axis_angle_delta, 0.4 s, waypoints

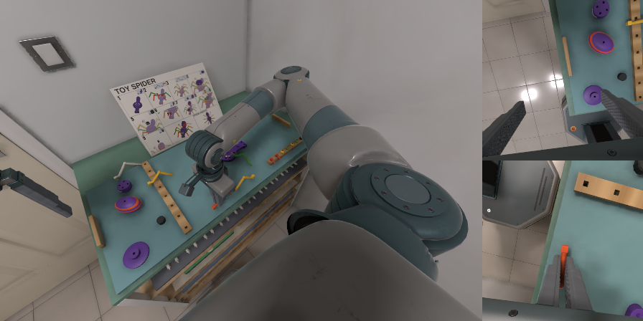R 379 -165 847, 0 -2 -100, 99 14 0, 8. L 476 215 1033, 0 0 -100, 0 -100 0, 128. Base. Head -39 49. Camera 116 -49 1381, 51 -41 -76, -63 -78 0

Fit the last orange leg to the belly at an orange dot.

right position: 2.1 -3.0 6.4; rotation: 0.06 0.06 -1.00 6.2; gripper: 0.0
left position: 0.0 0.1 0.0
base: 0.0 0.0 0.0
head: 0.1 0.0
